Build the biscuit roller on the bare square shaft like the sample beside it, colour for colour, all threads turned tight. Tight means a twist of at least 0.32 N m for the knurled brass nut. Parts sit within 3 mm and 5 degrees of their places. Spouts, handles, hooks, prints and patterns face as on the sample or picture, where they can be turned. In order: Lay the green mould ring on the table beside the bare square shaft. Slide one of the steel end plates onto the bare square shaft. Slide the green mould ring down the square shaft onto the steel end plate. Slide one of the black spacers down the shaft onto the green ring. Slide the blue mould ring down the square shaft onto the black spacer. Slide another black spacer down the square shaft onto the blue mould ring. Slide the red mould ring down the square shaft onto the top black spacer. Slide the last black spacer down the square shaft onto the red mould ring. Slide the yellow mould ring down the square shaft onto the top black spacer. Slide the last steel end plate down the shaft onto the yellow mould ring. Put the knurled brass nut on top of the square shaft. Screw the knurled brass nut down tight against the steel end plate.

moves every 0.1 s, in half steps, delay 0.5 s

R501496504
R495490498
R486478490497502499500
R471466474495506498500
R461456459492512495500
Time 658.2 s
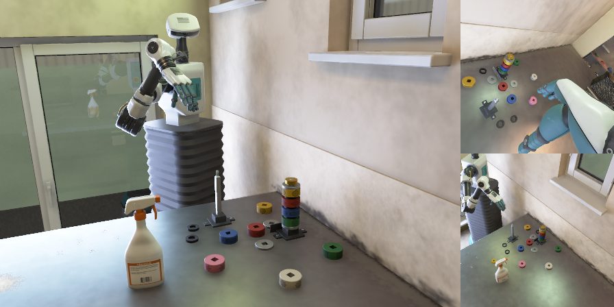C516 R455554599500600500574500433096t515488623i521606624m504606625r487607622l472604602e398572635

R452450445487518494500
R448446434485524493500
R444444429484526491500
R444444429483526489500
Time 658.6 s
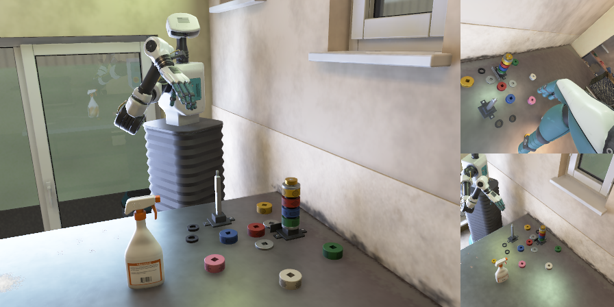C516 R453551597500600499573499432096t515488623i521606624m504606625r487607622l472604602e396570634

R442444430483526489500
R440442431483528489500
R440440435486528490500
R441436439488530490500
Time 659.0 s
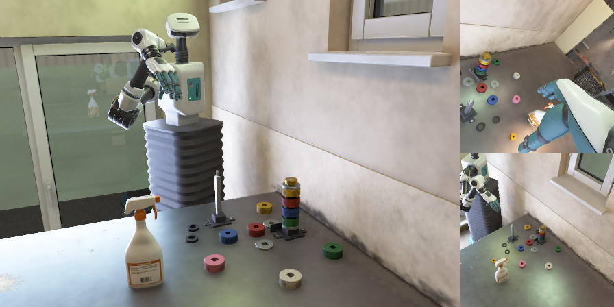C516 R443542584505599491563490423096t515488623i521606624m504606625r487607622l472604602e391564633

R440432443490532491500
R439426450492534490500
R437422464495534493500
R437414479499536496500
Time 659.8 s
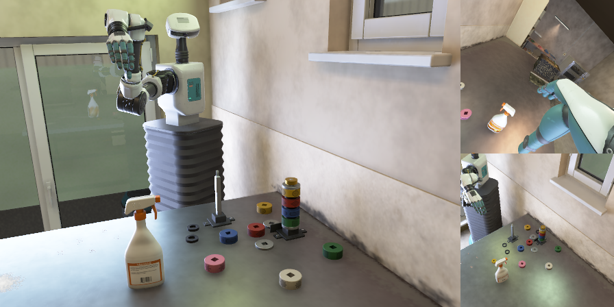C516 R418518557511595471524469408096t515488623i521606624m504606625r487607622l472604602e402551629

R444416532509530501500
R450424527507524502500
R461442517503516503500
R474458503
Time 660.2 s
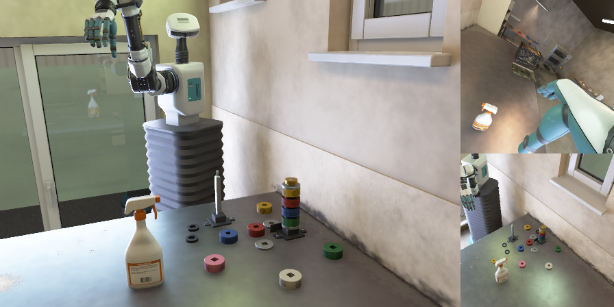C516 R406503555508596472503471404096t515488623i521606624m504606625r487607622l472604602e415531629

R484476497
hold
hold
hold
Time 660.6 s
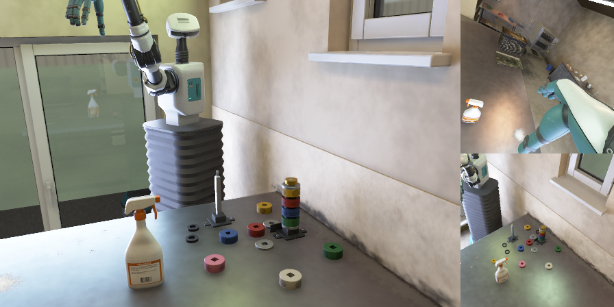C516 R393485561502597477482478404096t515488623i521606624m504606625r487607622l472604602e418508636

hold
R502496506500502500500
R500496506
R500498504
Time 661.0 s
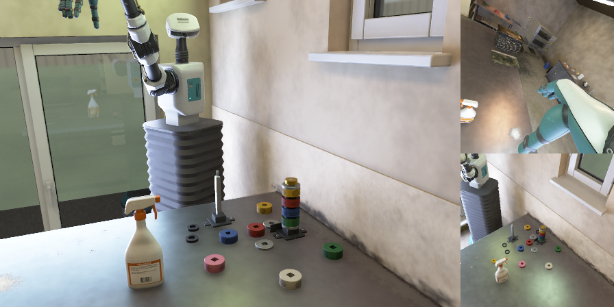C516 R390481560501597477481478404096t515488623i521606624m504606625r487607622l472604602e416498641

R500506504e494506500
R501518504e494516500
R501528504e496528500
R501536504e497536499
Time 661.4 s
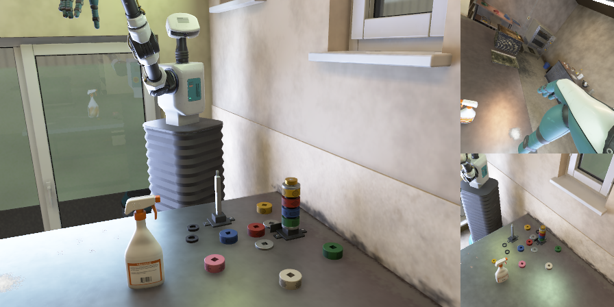C516 R391481560501597477480478405096t515488623i521606624m504606625r487607622l472604602e416499641

R501542504e499544496
R501552504e501556491
R501556504500500500500e503566484
R501552504e503560486
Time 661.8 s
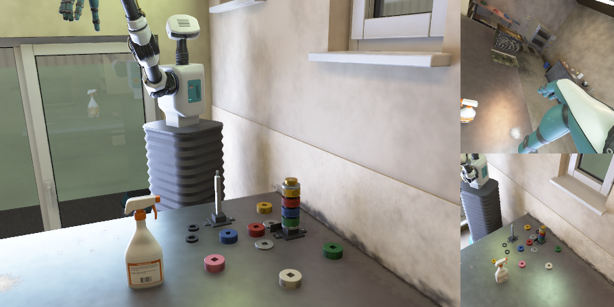C516 R391484560500597477480478405096t515488623i521606624m504606625r487607622l472604602e416500641

R502546506e500554489
R502544506e500548494
R500542506501500502500e500546494
R500540504e500542494
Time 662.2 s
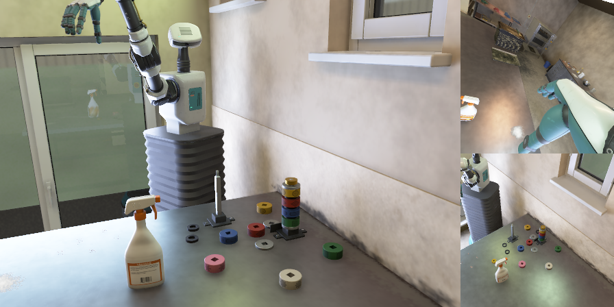C516 R391494559500597477480478405096t515488623i521606624m504606625r487607622l472604602e417510640

R500538504e500542494
R501540504e499546492
R501542504e501546491
R501540504e500544494
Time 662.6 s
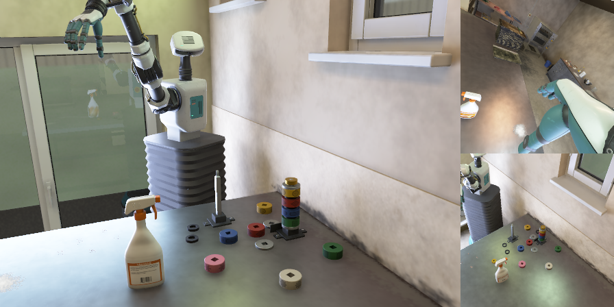C516 R391505559500597477480478405096t515488623i521606624m504606625r487607622l472604602e418522637

R500540504e500544494
R500542504e501548491
R500544504e502550489
R501544504e502550489
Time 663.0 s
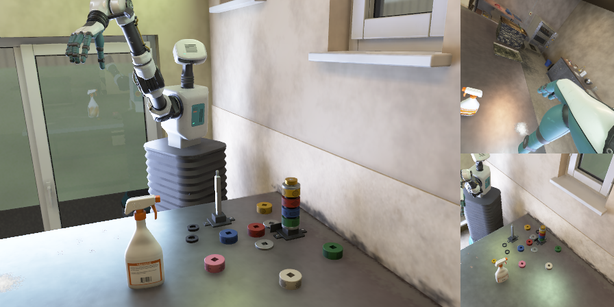C516 R391513559500598478480478404096t515488623i521606624m504606625r487607622l472604602e420532636

R501540504e502544493
R500540506e502546493
R500544506e503548490
R500544504e503548490
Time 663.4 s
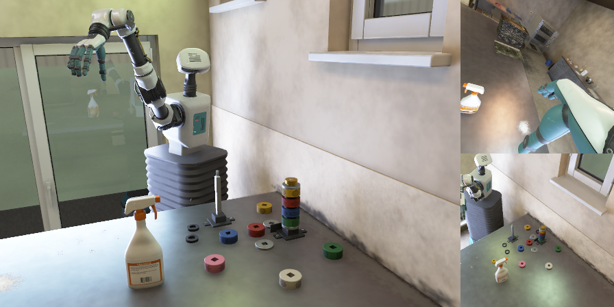C516 R391523559500598478480478404096t515488623i521606624m504606625r487607622l472604602e421541634

R500544504e503548490
R498540507e502544493
R496542508e502546493
R496536506e501538497
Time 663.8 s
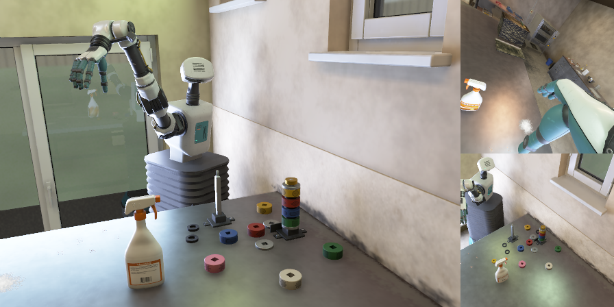C516 R392533559500598478480478404096t515488623i521606624m504606625r487607622l472604602e422551632

R498530505e501530502
R496518508499500498500e498520505
R497510510e497514503
Re496506501
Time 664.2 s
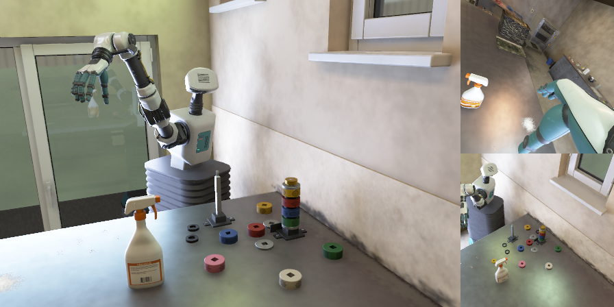C516 R391542559500598478480478404096t515488623i521606624m504606625r487607622l472604602e424561630

R498498505
hold
R501500502
hold
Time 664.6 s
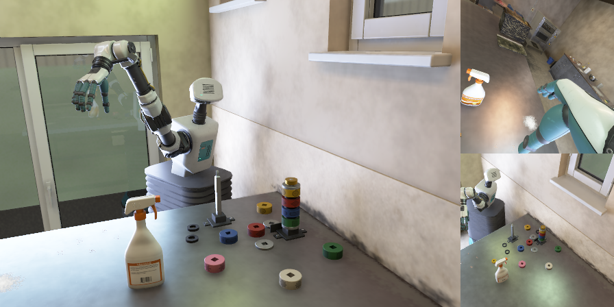C516 R391548560500598478480478404096t515488623i521606624m504606625r487607622l472604602e424567630

hold
B500499503
B501495511
B502489523
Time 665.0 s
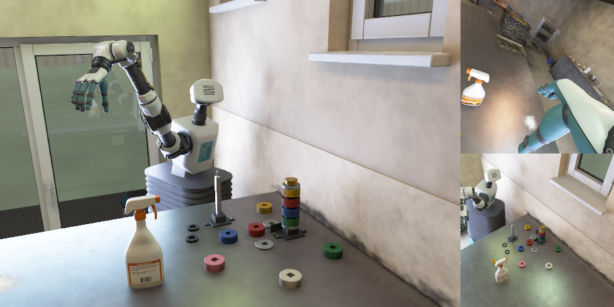C516 R390548560501597478480478404096t515488623i521606624m504606625r487607622l472604602e424567631

B504483535
R499502498500500500500 B505477547
B506473556
R501496504 B507469565
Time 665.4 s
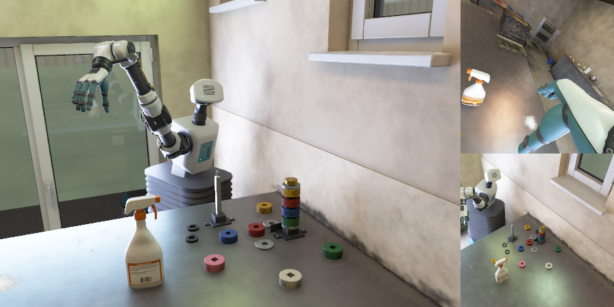C516 R391548560501597478481478404096t515488623i521606624m504606625r487607622l472604602e424567631

B508466572
B508464575
B509462579
B509462580
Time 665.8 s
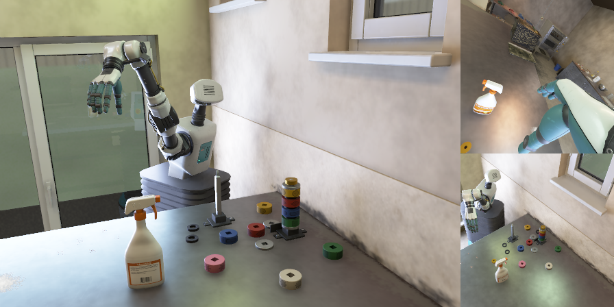C516 R409548548503597478491478403096t515488623i521606624m504606625r487607622l472604602e432568624

B509463579
B509465574
B508467569
B507471562
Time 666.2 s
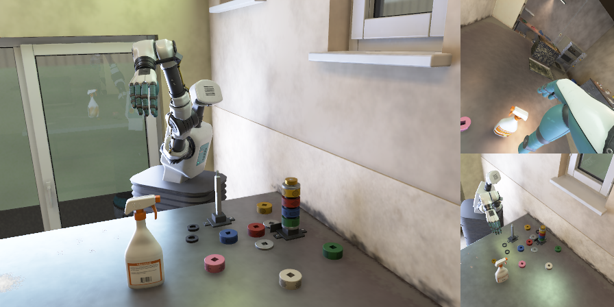C516 R445548533508597479512478403096t515488623i521606624m504606625r487607622l472604602e451568612

B505475553
B504480543
B503485531
B502491519
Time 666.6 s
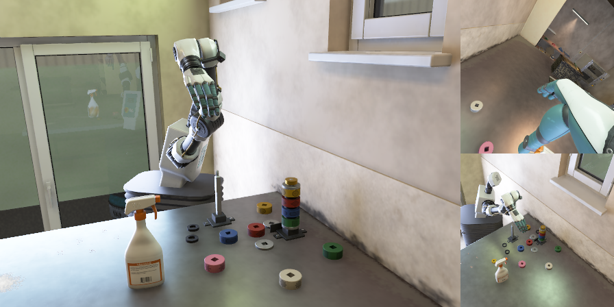C516 R486548526512597481534478409096t515488623i521606624m504606625r487607622l472604602e474568604

B501496508
hold
hold
hold
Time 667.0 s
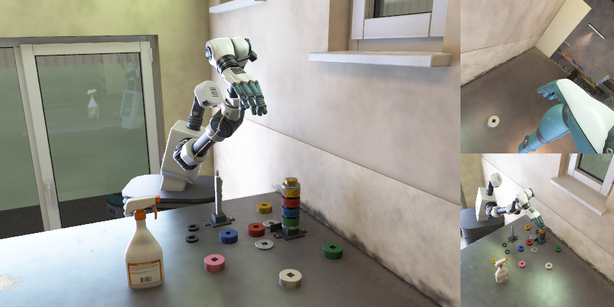C516 R513548526515597483547478415096t515488623i521606624m504606625r487607622l472604602e491568602

hold
hold
hold
hold
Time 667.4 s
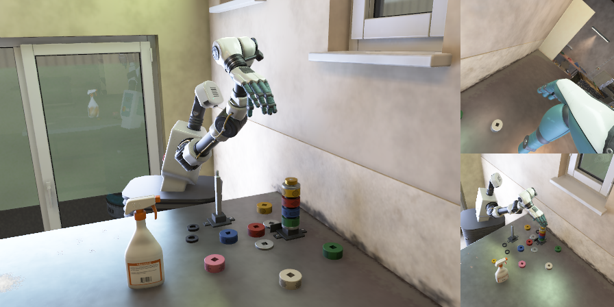C516 R518548527515597483549478416096t515488623i521606624m504606625r487607622l472604602e495568602

hold
Ri499500500m500491500r500498500
Ri497500500m500470494r500475500l501490505
Ri495500500m501448474r501445484l504460505
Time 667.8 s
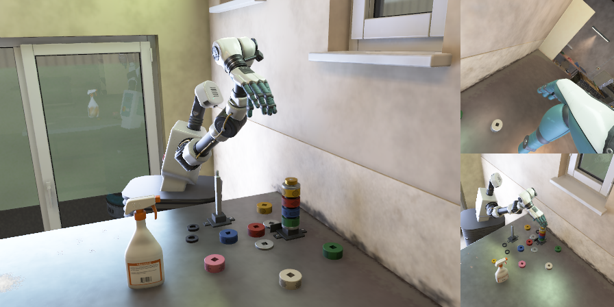C516 R518548526515597484549478416096t515488623i521606624m504606625r487607622l472604602e495568602

Ri495500500m502450454r502442458l507438483
Rm502472458r502464447l506450456
Rr501489464l503478457
Rr501499486l500499478
Rr501500496l500500494
Rr500500498l501500498
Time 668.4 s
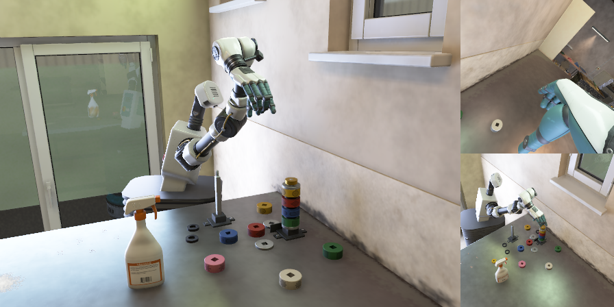C516 R518548526515597484549478416080t515488623i517605624m505561608r488562613l475575609e495568602

Rl501500498
hold
R501504502t500512502i500490502l500500498
R510516503499496498500l500500498
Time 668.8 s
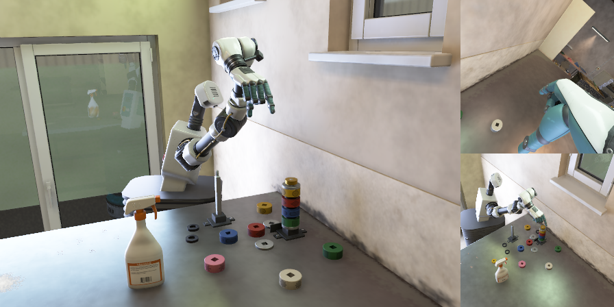C516 R518548526515597484549478416072t515488623i515605624m506544575r490540567l479538563e495568602

R519528499499488496500t500507501i500491501
R527534492496480495500t500503499
R529534487495472493500t500507501i500491501m500500499r500500499l500500499
R531534486493466492500t500501500i500500499r500500501
R529534487493462492500i500502500r500500501
R529534487491462493500t500497499
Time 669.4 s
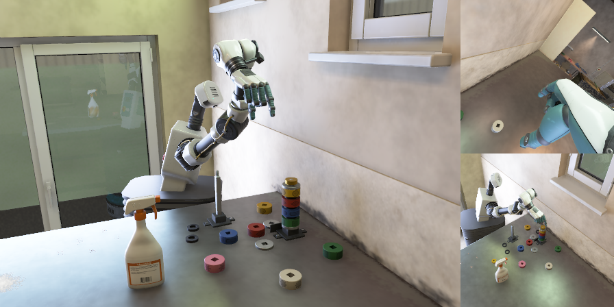C516 R519551526516597484550477417057t515498625i515596626m506544575r490540566l479539560e497570601

R528532490491462493500
R525532493490462491500
R524534495491462493500
R521536499491462493500
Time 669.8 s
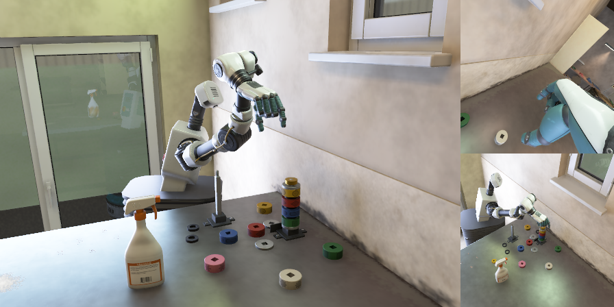C516 R526558523524596484565472430051t515502625i515591625m506544574r490540566l478539559e498579595

R520536501491462493500
R518538504489462493500
R518538508488462496500
R497496503500500500500
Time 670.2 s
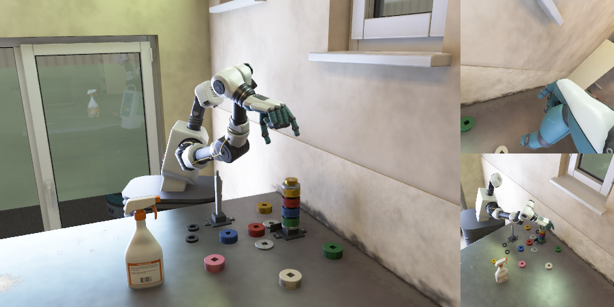C516 R533566521533593485580464451054t515500624i515594626m506544574r490540566l478539559e496588589

hold
hold
hold
hold
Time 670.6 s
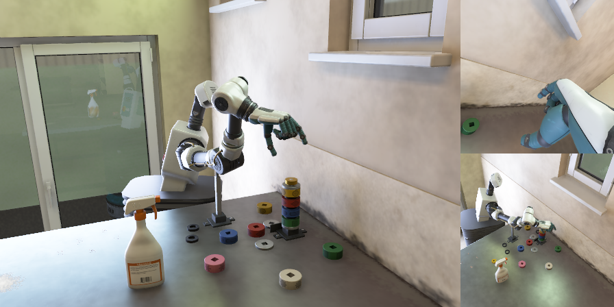C516 R537572521539591488587459473054t515500624i515594626m506544574r490540566l478539559e491597583

hold
R494488502e495494498
R493472503499500498500e489478498
R491452503e485460499
R493446505e485452499
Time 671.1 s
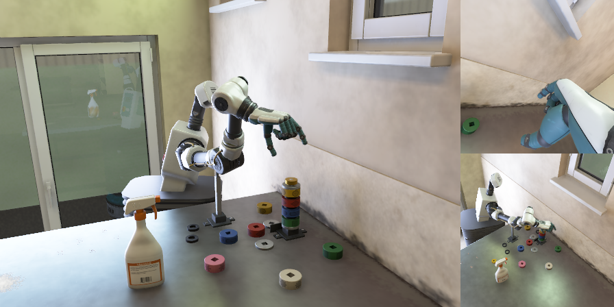C516 R537572521539591488587459473054t515500624i515594626m506544574r490540566l478539559e491597583

R499452503e485454499
R505468502e489466500
R507488502501500502500e496484500
R505500502
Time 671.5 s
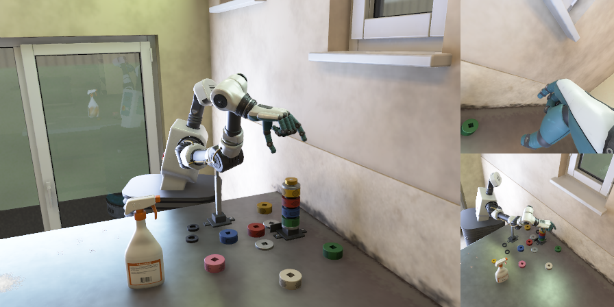C516 R536569521540591488587458473054t515500624i515594626m506544574r490540566l478539559e491595583

hold
hold
hold
hold
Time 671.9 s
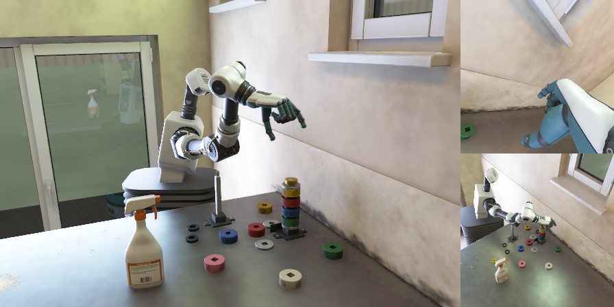C516 R536561521540591488587458473054t515500624i515594626m506544574r490540566l478539559e488586583

R500506504500498500500
R504518505499494498500
R500522504500484496500
R491520505500472494500
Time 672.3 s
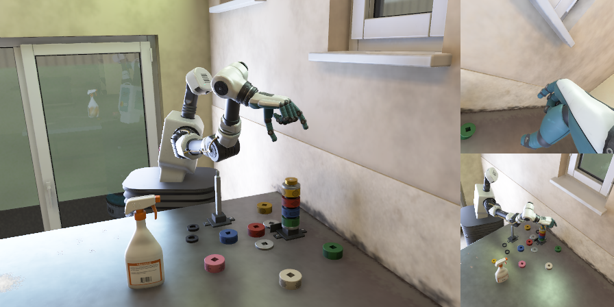C516 R537562521539591488587459473054t515500624i515594626m506544574r490540566l478539559e488586583

R493524511495466493500
R503536520489464493500
R530552529482466498500
R554564535477468502500
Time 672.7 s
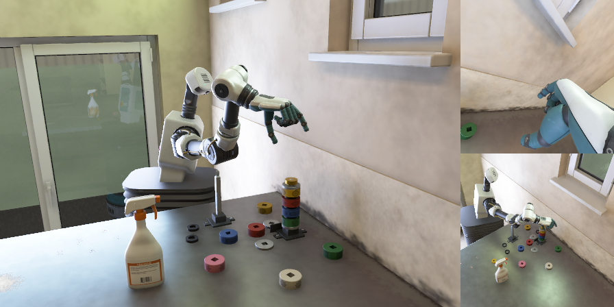C516 R538564521540591489588458476054t515500624i515594626m506544574r490540566l478539559e487588582

R571574536475472503500
R573580530475476503500
R566586522475480503500
R559592516477480502500
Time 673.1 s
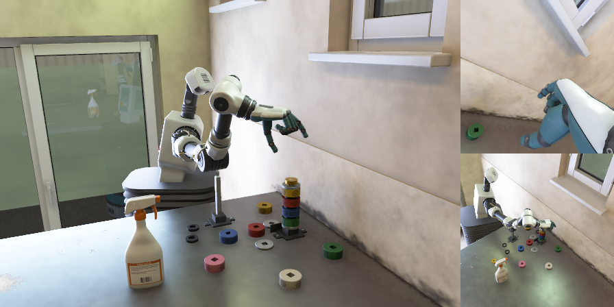C516 R538571524545589495589454498054t515500624i515594626m506544574r490540566l478539559e479594577

R552598513477480502500
R547600510477480502500
R540604511475480501500
R534608511476480498500
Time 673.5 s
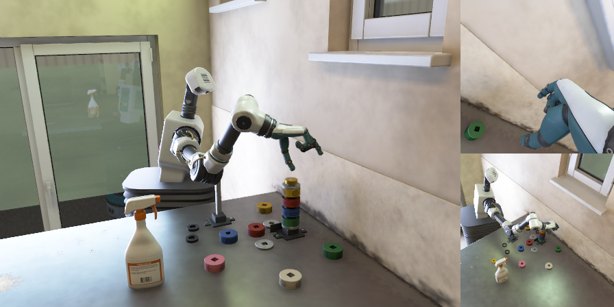C516 R553587529545589488588459523054t515500624i515594626m506544574r490540566l478539559e474605574

R528608511475482496500
R526608512475482496500
R525608514474484495500
R523608515474486495500
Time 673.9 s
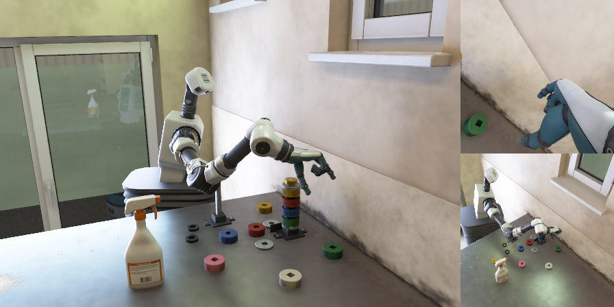C516 R564607531545587480584466541054t515500624i515594626m506544574r490540566l478539559e471612574

R516598515479488495500
R514584516483490496500
R511560513490496497500
R508538510
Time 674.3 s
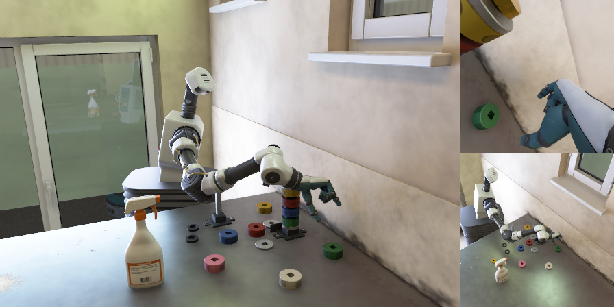C516 R570630532550582471577473557054t515500624i515594626m506544574r490540566l478539559e467619574

R504516505
hold
hold
hold
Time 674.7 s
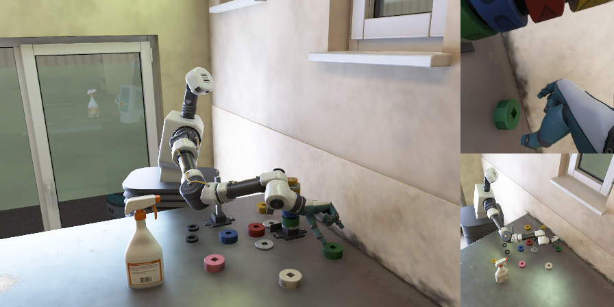C516 R575649534555575464572479566054t515500624i515594626m506544574r490540566l478539559e464626575

hold
hold
R495492504
R493490505
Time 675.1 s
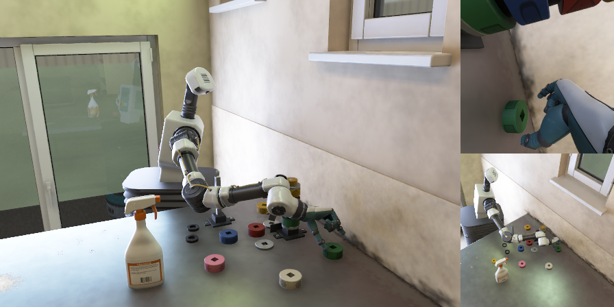C516 R576654535555575464572479566054t515500624i515594626m506544574r490540566l478539559e466629577

hold
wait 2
R497506503
R494518502
R494532500499498498500
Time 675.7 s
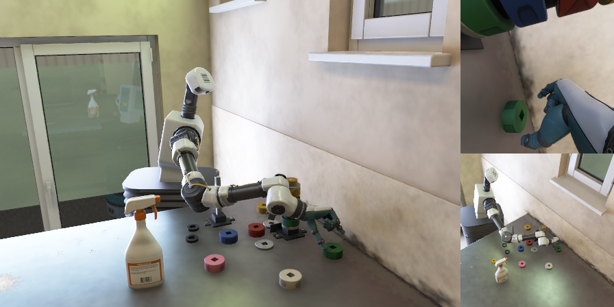C516 R576653535555575463572479566054t515500624i515594626m506544574r490540566l478539559e465629576

R494536500
R496532501
R497522503
R497510503
hold
